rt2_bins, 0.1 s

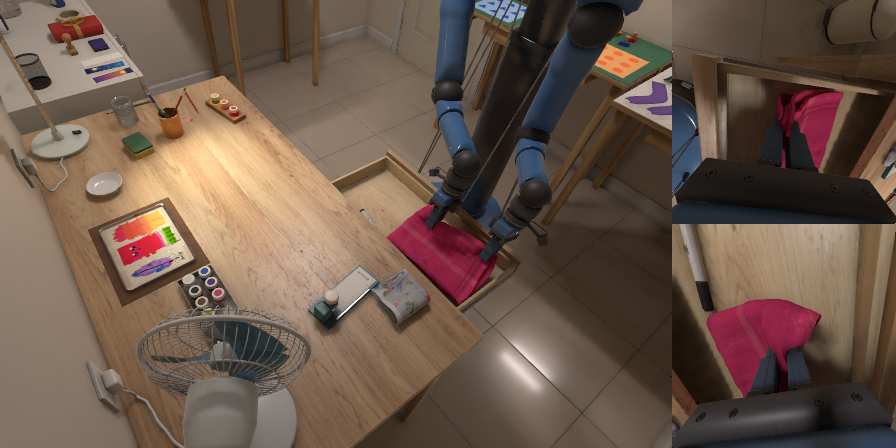R 438 194 704, 29 0 -96, -96 -1 -29, 16. L 411 381 725, 40 1 -91, 91 1 40, 11. Base. Camera 1207 647 1656, -41 -50 -76, -81 59 5

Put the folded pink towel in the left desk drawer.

0 126 128 124 128 128 128 225 126 127 123 128 130 127 231 128 128 128
